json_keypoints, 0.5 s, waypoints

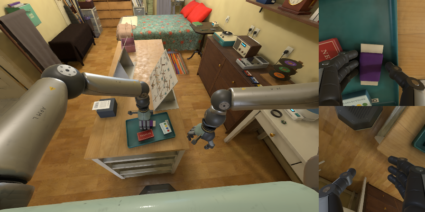R 371 -242 915, -1 0 -100, 76 65 0, 69, tips 0 -44 145, 23 42 147, 0 43 147, -23 42 147. L 557 51 845, 1 1 -100, 100 -9 0, 58, tips 0 39 145, 23 -38 146, 0 -37 146, -23 -38 147. Base. Head -5 50. Camera 129 -7 1532, 63 -5 -77, -8 -100 0
{"right": {"points": [371.9, -242.7, 1035.2, 336.8, -271.1, 915.4, 405.0, -213.5, 915.1], "thumb": [0.0, -44.3, 144.9], "index": [23.0, 42.3, 146.7], "middle": [0.0, 42.6, 146.5], "ring": [-23.0, 42.5, 146.7]}, "left": {"points": [556.5, 49.0, 965.0, 595.9, 47.1, 845.2, 518.6, 54.2, 844.8], "thumb": [0.0, 38.5, 144.9], "index": [23.0, -38.0, 146.4], "middle": [0.0, -36.9, 146.4], "ring": [-23.0, -37.5, 146.5]}, "base": [0.0, 0.0, 0.000], "head": [-0.081, 0.881]}

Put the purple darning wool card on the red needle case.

{"right": {"points": [372.1, -242.8, 1035.0, 336.9, -271.3, 915.2, 405.3, -213.6, 914.9], "thumb": [0.0, -44.6, 144.9], "index": [23.0, 42.2, 146.5], "middle": [0.0, 42.4, 146.6], "ring": [-23.0, 42.5, 146.6]}, "left": {"points": [556.6, 49.3, 962.2, 590.3, 47.8, 842.5, 524.9, 53.8, 842.0], "thumb": [0.0, 32.0, 145.0], "index": [23.0, -31.0, 146.5], "middle": [0.0, -30.2, 146.4], "ring": [-23.0, -31.4, 146.5]}}
